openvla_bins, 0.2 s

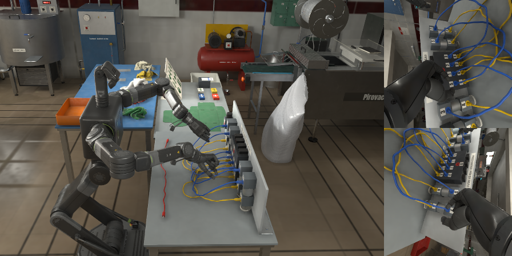R 107 222 1601, 58 81 9, 39 -37 84, 13, tips 15 27 124, 15 66 125, 7 44 74, -10 40 66, -22 39 60. L 83 64 1946, 57 52 64, -46 -44 77, 12, tips 15 -28 124, 15 -66 125, 6 -44 74, -10 -40 66, -21 -39 60. Base. Camera 1181, 3 -88 -48

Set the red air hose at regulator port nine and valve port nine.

110 131 126 127 153 142 33 128 128 128 128 128 128 128 128 128 128 128 128 128 128 128 106 111 150 131 102 116 32 128 128 128 128 128 128 128 128 128 128 128 128 128 128 128 128 128 128
